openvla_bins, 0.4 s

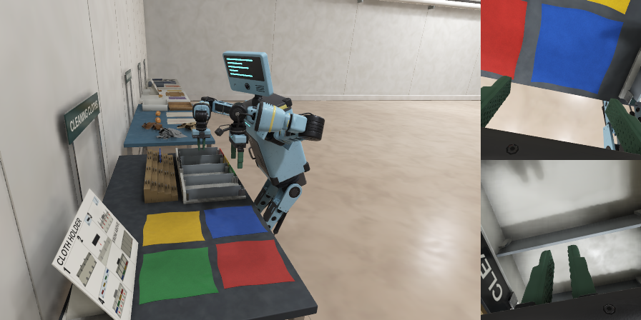R -249 -75 1877, -4 94 34, 97 -5 25, 18. L -16 2 1255, -4 94 34, -24 -34 91, 110. Base. Camera 743, 4 -94 -34

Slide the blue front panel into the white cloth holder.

75 115 140 128 128 128 42 128 128 128 128 128 128 255 128 128 128
